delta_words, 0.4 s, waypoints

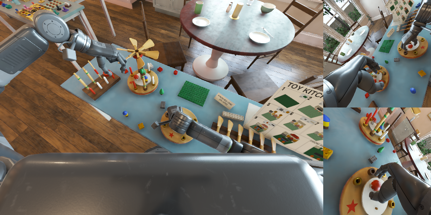R 62 618 250, 11 99 -3, -17 5 98, 51, tips 15 13 124, 24 79 125, 6 79 125, -10 41 64, -22 39 58. L -199 371 375, 1 100 0, -90 0 -43, 38, tips 15 -20 124, 24 -74 126, 6 -73 125, -10 -40 66, -21 -39 59. Base. Head 0 62. Camera 704, 0 88 47, 100 0 0

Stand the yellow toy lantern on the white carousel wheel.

R right 2 up 23 away 1 tipaway 0t500501500i500500500m500500500r500500501l501500502 L left 6 down 21 near 12 cw 2 open 7t500504500i500497500m500496500r500500500l500500499 B500500500
